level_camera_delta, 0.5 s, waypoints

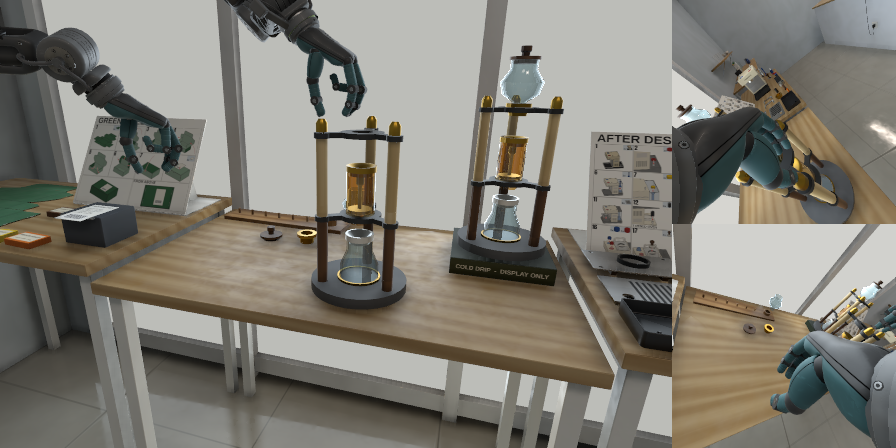R -356 149 803, 0 100 0, 85 0 53, 33, tips 15 23 124, 23 71 126, 6 71 126, -10 40 66. L -3 39 771, 3 100 0, -95 3 31, 33, tips 15 -23 125, 24 -71 125, 6 -71 126, -10 -40 66. Base. Camera 1146, 0 32 95, 100 -1 0

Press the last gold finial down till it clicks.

Rt500500500i500500500m500500500r500500499 L500516505t500500500i500500500m500500500r500500500 B500500500
